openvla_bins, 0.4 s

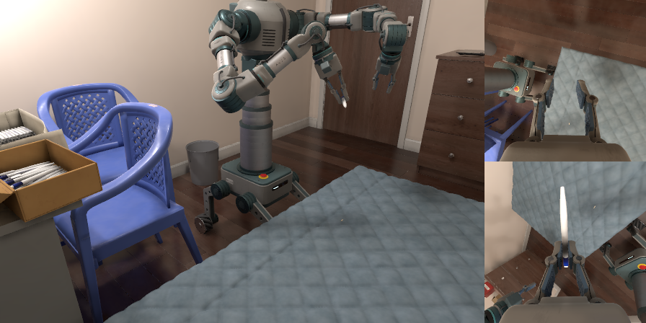R 320 -204 1071, 48 85 24, -85 38 36, 9. L 538 -286 1285, 13 61 78, 85 34 -41, 41. Base. Camera 691, -2 -92 -40

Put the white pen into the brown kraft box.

124 131 125 129 128 127 0 124 129 124 129 128 127 108 129 51 128
